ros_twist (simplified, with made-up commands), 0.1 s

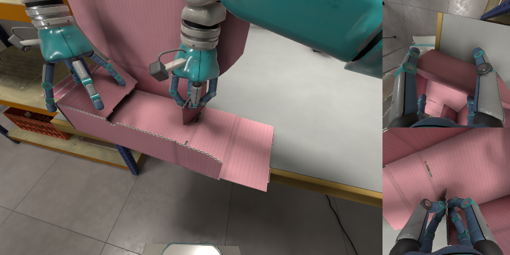R 424 7 831, -9 10 -99, 99 10 -8, 1, tips 0 -5 119, 9 0 120, 0 10 119, -7 0 118. L 440 229 843, -25 -10 -96, 70 66 -25, 126, tips 0 69 125, 70 0 125, 0 -73 123, -75 0 122. Base. Head 1 51. Camera 150 1 1091, 63 2 -78, 2 -100 0

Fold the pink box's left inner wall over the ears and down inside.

right_twist: {linear: {x: 0.000, y: 0.000, z: 0.000}, angular: {x: 0.00, y: 0.00, z: 0.00}}
right_gripper: {position: 0.000}
right_thumb: {thumb_x: 0.000, thumb_y: 0.000, thumb_z: 0.000}
right_index: {index_x: 0.000, index_y: 0.000, index_z: 0.000}
right_middle: {middle_x: 0.000, middle_y: 0.000, middle_z: 0.000}
right_ring: {ring_x: 0.000, ring_y: 0.000, ring_z: 0.000}
left_twist: {linear: {x: 0.080, y: 0.030, z: -0.025}, angular: {x: 0.52, y: -0.83, z: -0.77}}
left_gripper: {position: 0.126}
left_thumb: {thumb_x: 0.000, thumb_y: 0.000, thumb_z: 0.000}
left_index: {index_x: 0.000, index_y: 0.000, index_z: 0.000}
left_middle: {middle_x: 0.000, middle_y: 0.000, middle_z: 0.000}
left_ring: {ring_x: 0.000, ring_y: 0.000, ring_z: 0.000}
cmd_vel: {linear: {x: 0.000, y: 0.000}, angular: {z: 0.00}}
head: {pan: 0.00, tilt: 0.00}
